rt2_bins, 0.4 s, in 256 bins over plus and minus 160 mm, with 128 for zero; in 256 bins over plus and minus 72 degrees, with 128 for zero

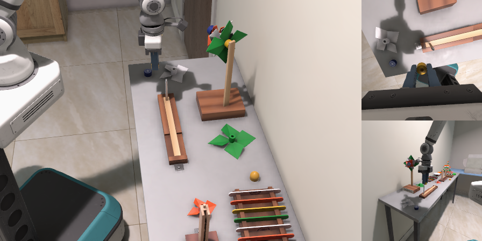R 343 -319 146, 1 0 -100, -87 -49 -1, 22. Base. Camera -632 -935 1037, 63 34 -70, 48 -88 0

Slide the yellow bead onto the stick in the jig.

0 120 98 121 128 128 128 212 128 128 128
